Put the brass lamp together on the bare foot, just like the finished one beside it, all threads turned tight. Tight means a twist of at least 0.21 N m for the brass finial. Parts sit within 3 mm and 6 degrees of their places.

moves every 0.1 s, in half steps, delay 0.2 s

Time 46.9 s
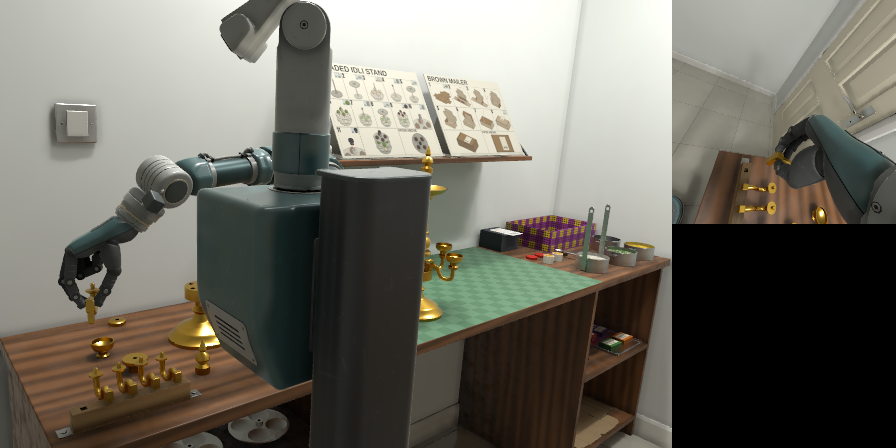C512 R408576459497600490405494470008t515536623i523559625m506558625r490543556l478542551e490525532

R520422512502540499500
R520428512502540499500e526434482
R523436513503538500500
R523442513503538500500t501517494m500491496
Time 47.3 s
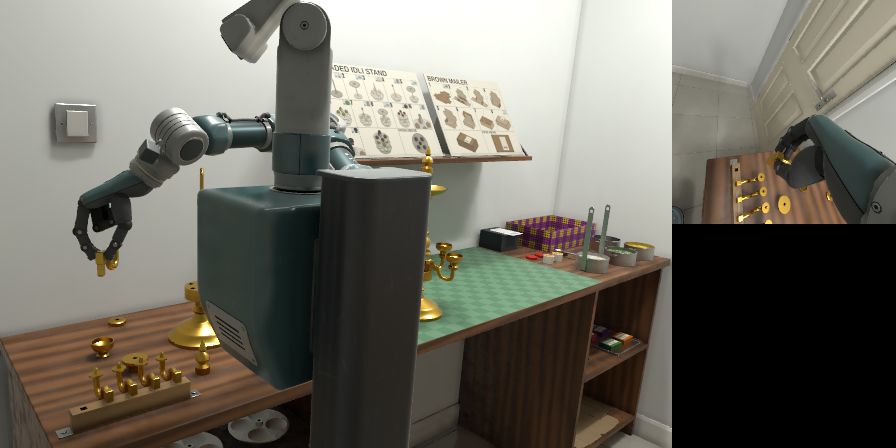C512 R412558463494600493400494498008t515536623i523559625m506558625r490543556l478542551e495511529

R521448514502538499500
R520454515502538499500
R520460515502538499500
R521466517504538499500
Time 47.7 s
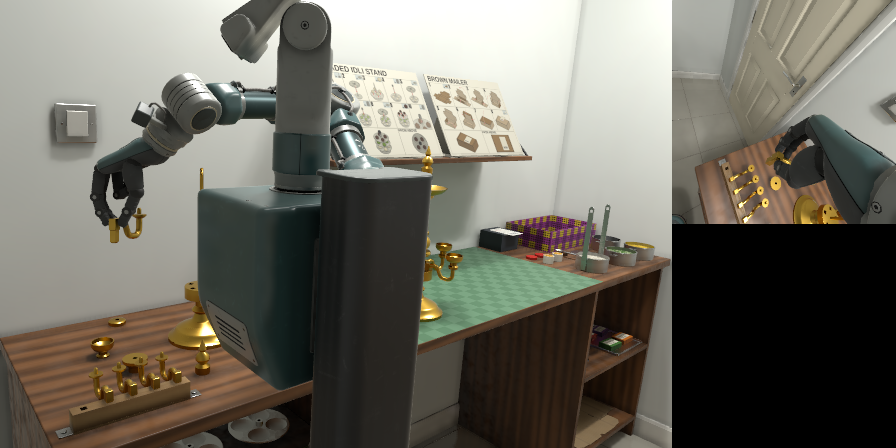C512 R417545466492600496404494527007t515536623i523559625m506558625r490543556l478542551e500499525

R522470518504538499500
R522476521502540499500
R521480524502540499500e516468478
R520486525503538498500
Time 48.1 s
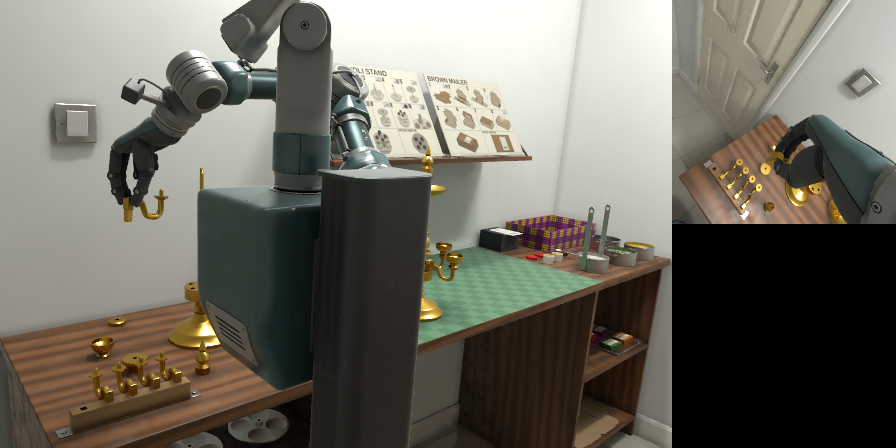C512 R421538471492600499415493552007t515536623i523559625m506558625r490543556l478542551e503491520

R520492525503538498500
R518498526502538499500
R519502531502540499500
R520506532503540498500
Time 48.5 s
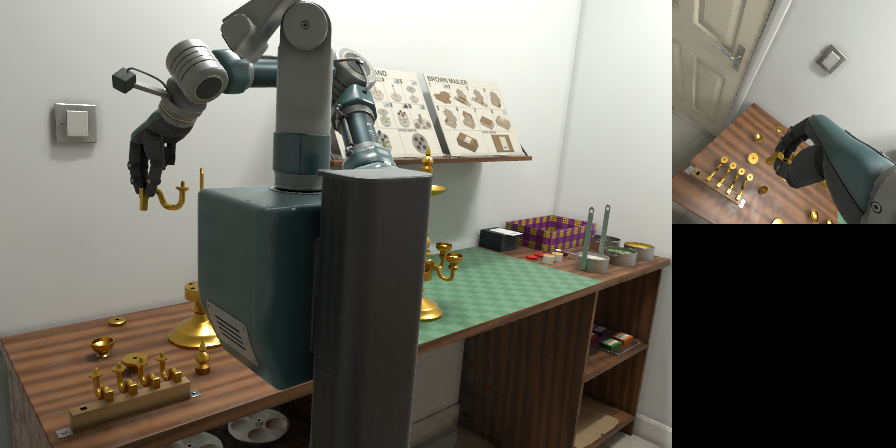C512 R426535477492600503433493574007t515536623i523559625m506558625r490543556l478542551e505486516

R519510534503538498500
R517516538502538499500
R516522540502538499500
R516526543503540498500e499496496
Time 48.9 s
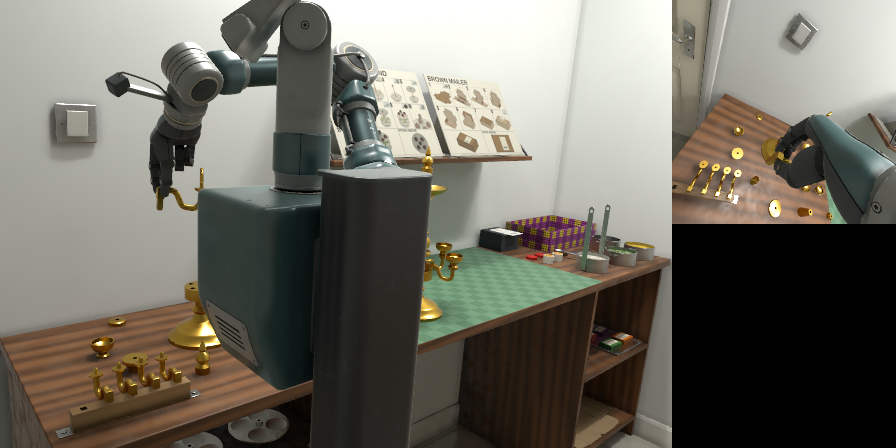C512 R430536484494600506457492590007t515536623i523559625m506558625r490543556l478542551e506483514

R516532546502540496500e503484485
R513536549500538497500e503486488
R512540551502538499500i500493498m499490495e496502501
R512544557502538499500e489516511
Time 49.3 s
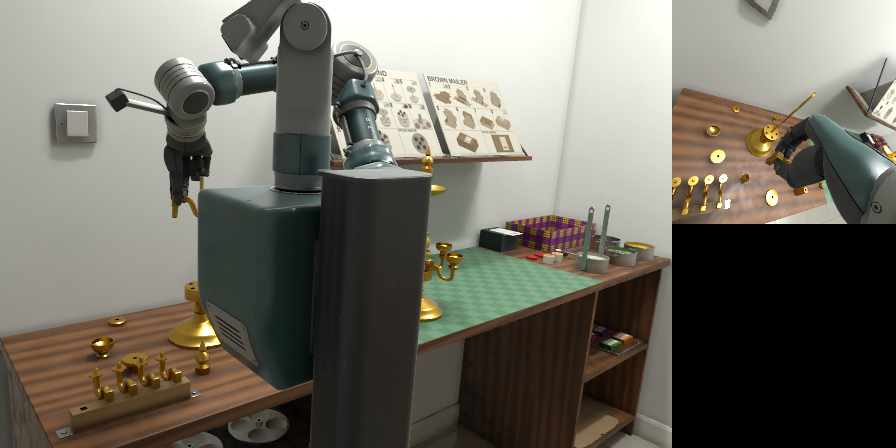C512 R434542494497600508484492598007t515536623i523559625m506558625r490543556l478542551e506482513

R510550561500540497500e484522518
R508554562500540497500
R507560563502538499500
R506564566502538499500
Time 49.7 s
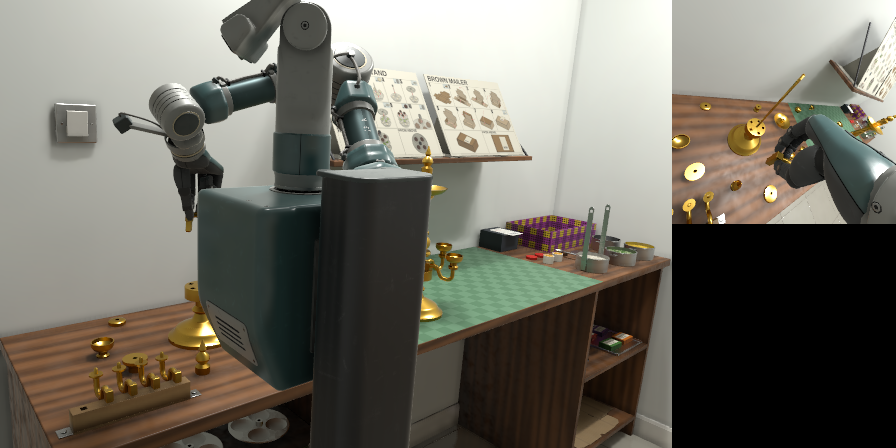C512 R437551507500600508512492599007t515536623i524559625m506558625r490543556l478542551e505484514

R503568569500540497500
R500572568500540497500
R498576565500538497500
R497576564502538499500e464550518
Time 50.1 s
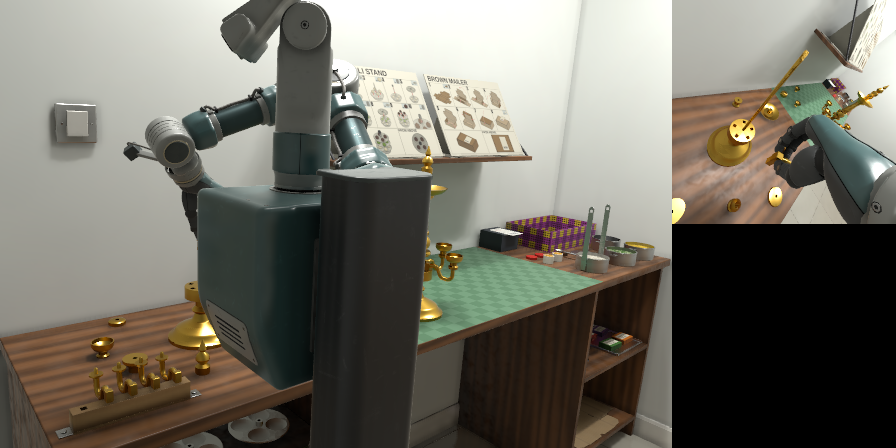C512 R439565522504600507540492591007t515536623i524559625m506558625r490543556l478542551e500492520

R493576556502538499500e461550515
R493570546500536497500e460554514
R494554528500526497500e469544509
R495536514500518500500
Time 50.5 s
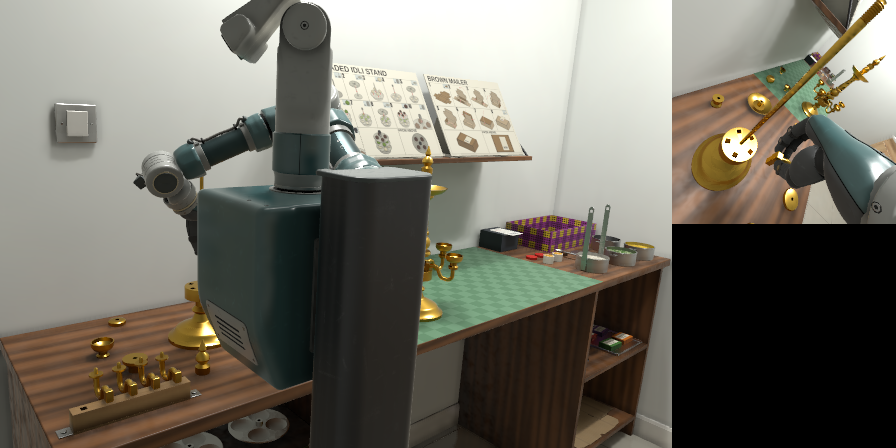C512 R438582536507600506564491576007t515536623i524559625m506558625r490543556l478542551e492503524

R497516502501510502500
R499506498
hold
R499498498500500500500
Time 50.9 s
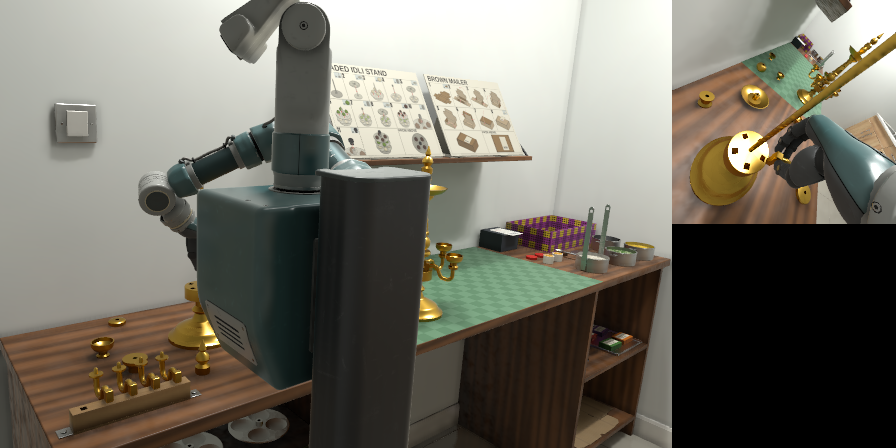C512 R437591540509599505575490566007t515536623i524559625m506558625r490543556l478542551e488509525

hold
R500498497
hold
hold
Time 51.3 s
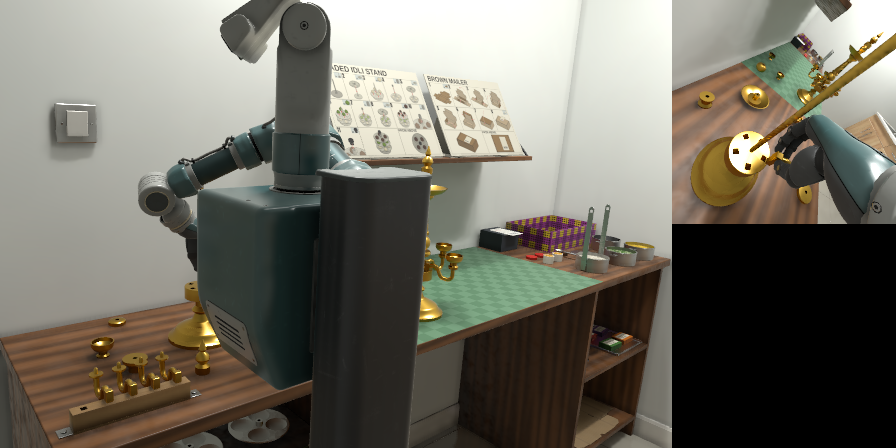C512 R437591540509599505575490566007t515536623i524559625m506558625r490543556l478542551e488510525

R495498504499502498500
R492500509500504497500
R493500508500504497500
R497500502
R500502500
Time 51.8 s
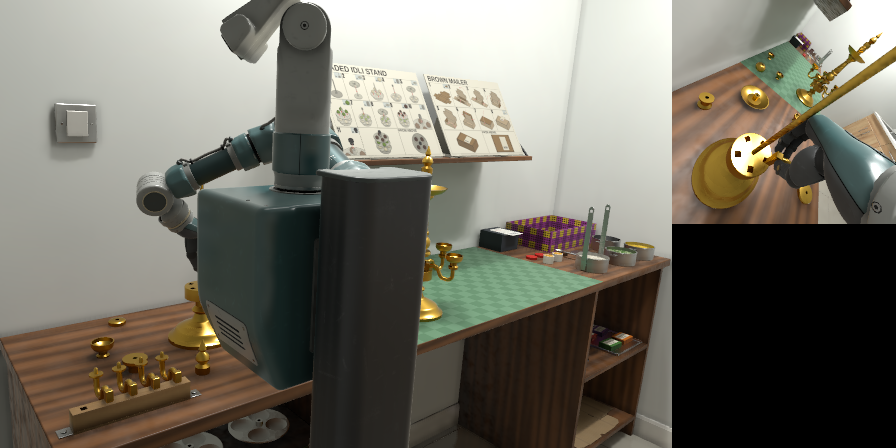C512 R436591542510599505576489564007t515536623i524559625m506558625r490543556l478542551e487511525

R502504499
R503506500
R503506498
R502506496
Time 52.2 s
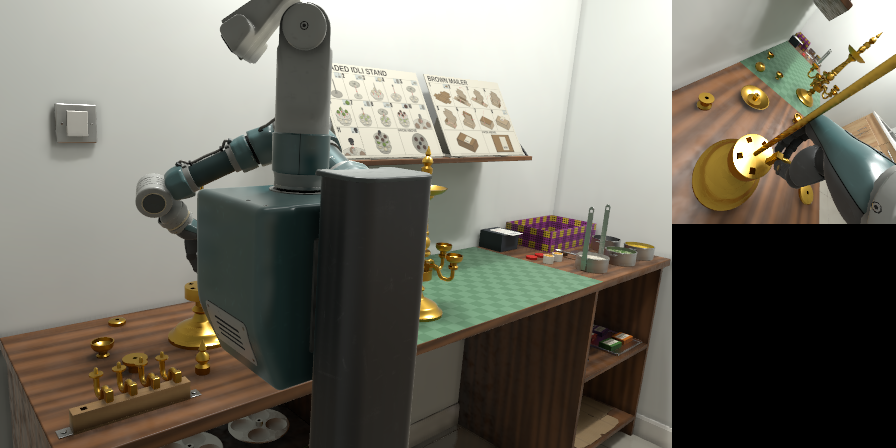C512 R436592543510599505576489564007t515536623i524559625m506558625r490543556l478542551e486511525

R499506496
hold
hold
hold
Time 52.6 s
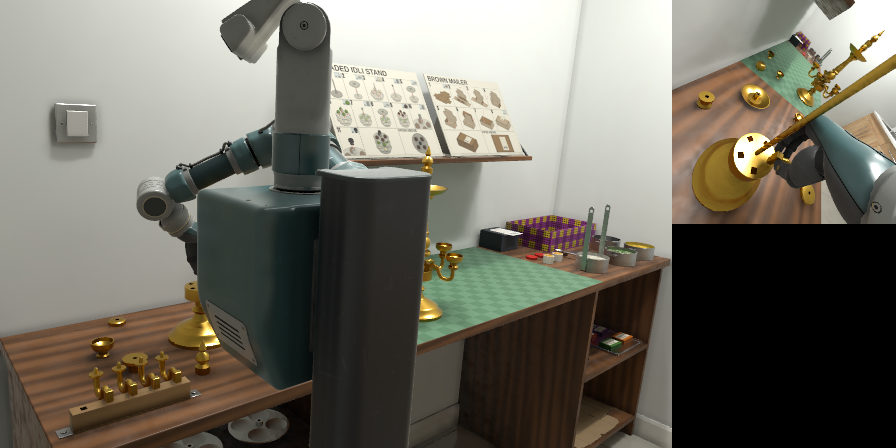C512 R436594543510599505576489564007t515536623i524559625m506558625r490543556l478542551e486512526

R500506497
R500512497
R500516497
R500514497
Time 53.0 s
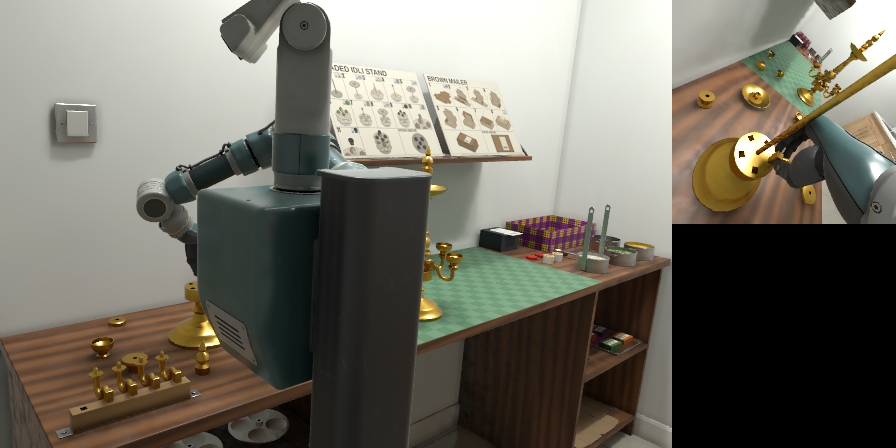C512 R436595543510599505576489564007t515536623i524559625m506558625r490543556l478542551e486513526

R500508497
R500504497
hold
hold
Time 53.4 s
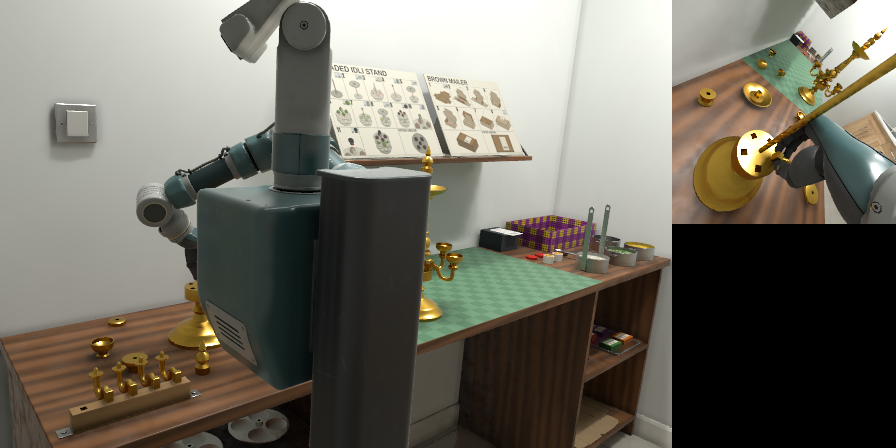C512 R436597543510599505576489564007t515536623i524559625m506558624r490543556l478542551e485514526

Rt501508497i499496498m500495497
R500502497t501500500i500499500m500499500
R502498496t500499500i500501500m500501500
R503488495t500499500i500502500m500502500
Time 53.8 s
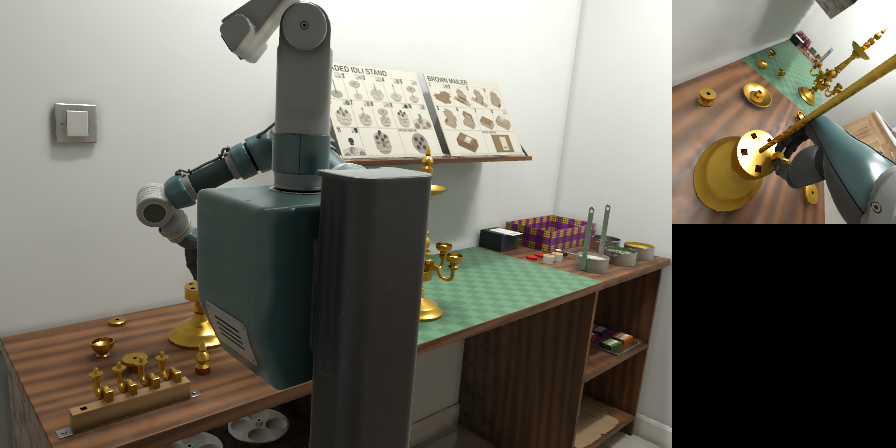C512 R436597543510599505576489564008t515536623i524559625m506558624r490543556l478542551e485514526

R507466487t500499500i500503500m500502500
R514444476t500498500i500503500m500503500e517462492
R519440452496502498500t500497500i500503500m500504500r500499501l500500501e516458488
R518450430489502493500t500496500m500504500r500498504l500498503
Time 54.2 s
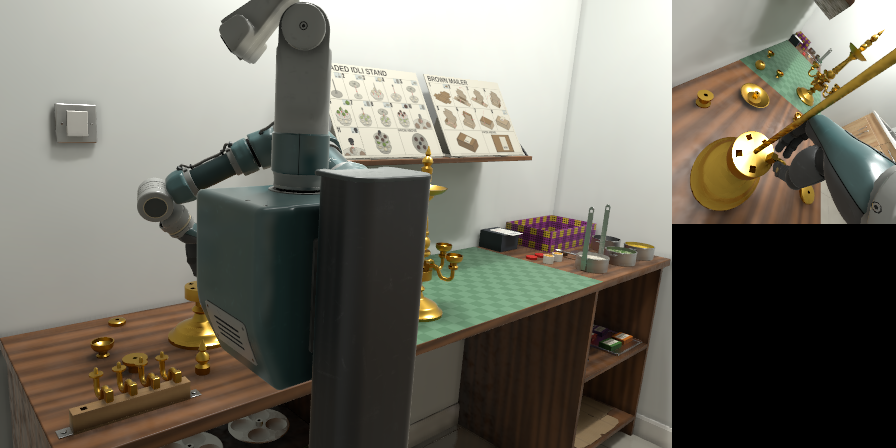C512 R437592541510599504576489564013t515534624i524562625m506560625r490543556l478542551e486512526

R512472409480500485500r500499503l500499503e484476480
R504492395472500481500r500499506l501498505e462482471
R495514390471502479500t500499501m500501501l500500503e450506475
R492530389471502479500t500499501i500501501l500500503e446530484
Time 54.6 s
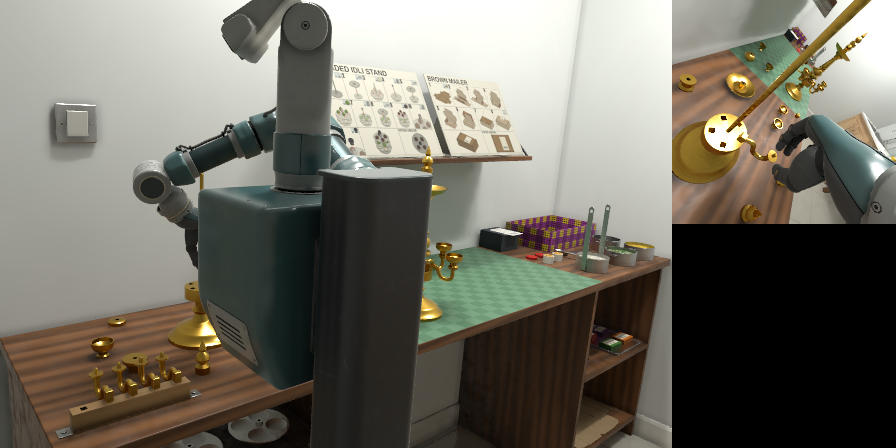C512 R441584526517598495576491565020t515530624i524564625m506565625r490542559l478541554e488505523

R491546395474502483500r500500502l500500502e446542486
R492556399477502487500r500500502
R495564402484502490500
R496568404488500491500r500499501l501500501
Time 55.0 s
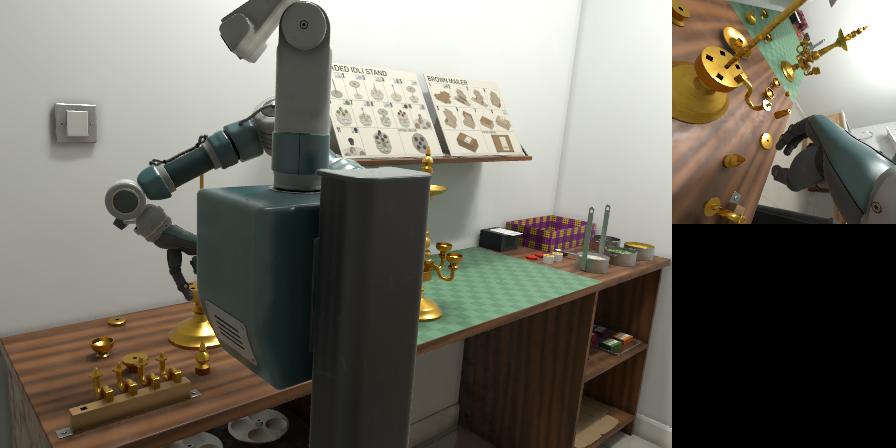C512 R439591503529593476576493565022t515529625i524566626m506566626r490541564l478540558e477508518

R496570411491500495500r500499501e453568486
R497568421492502496500l500499501e466588499
R498556446495502497500l500499501e481592508
R500540467496500498500e491572507
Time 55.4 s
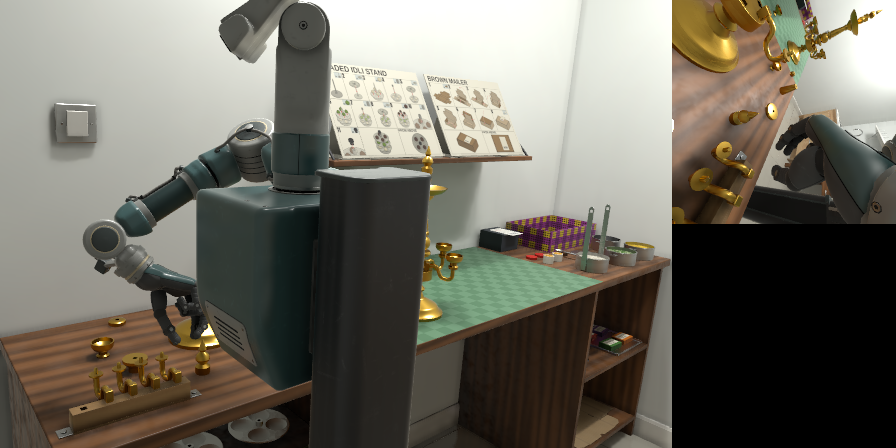C512 R439605483534589468576494565022t515528625i524566626m506566626r490540566l479540559e466520515

R500522487e502546509
R499510496e502530506
hold
R500500497500500500500
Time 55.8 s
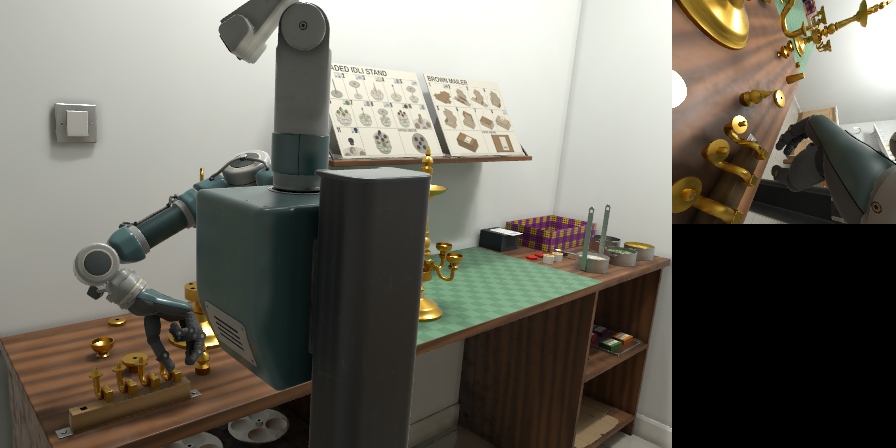C512 R438613478535587466576495565022t515528625i524565626m506566626r490540566l479539560e463535516

hold
R502500499
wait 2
R493508508
R487516515t500503500i500497500m500497500e498528501
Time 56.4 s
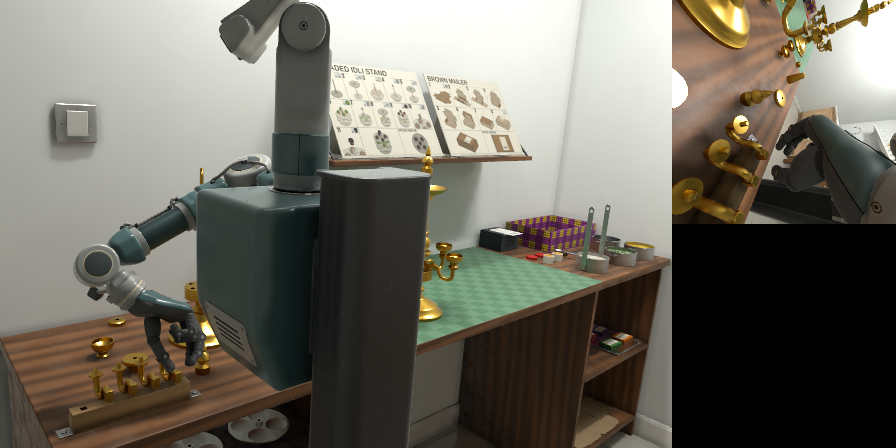C512 R438613478535587466576495565022t515528625i524565626m506566626r490540566l479539560e463537516

R487524515497500500500t501506499i499496499m500497499l500500499
R489526511t500502500i500497500m500498500
R495522507i500499500m500499500
R500514500l501500500
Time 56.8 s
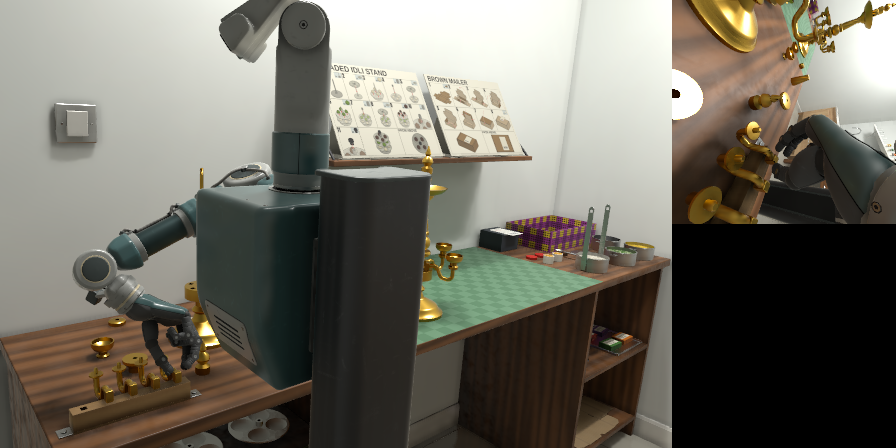C512 R436617481535587465576496565016t515532624i523562625m506563625r490540566l478539559e463541517

hold
Re501516502
Rt500504500i500496500m500497500
Rt500506500i500494500m500495500
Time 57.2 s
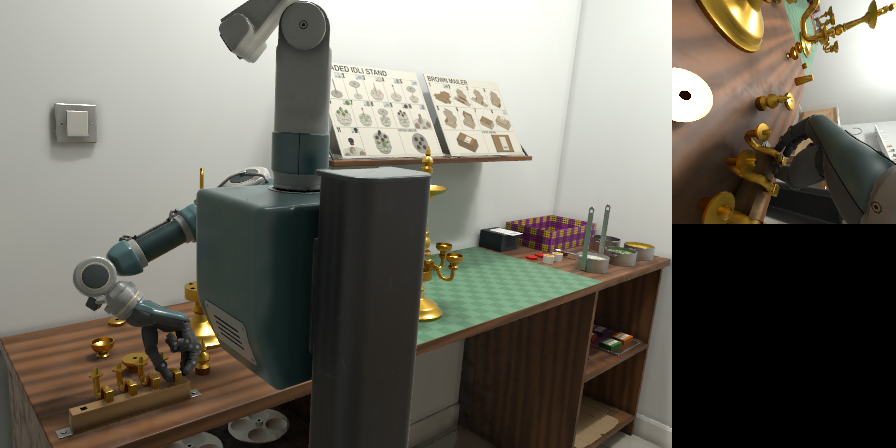C512 R436619481535587465576496565016t515531625i524562626m506562625r490540566l479539559e463543517

Rt500501500i500494500m500495500
R500500497i500493500m500495500
Ri500493499m500500499
Rt501512497i499496498m500497498r500500499
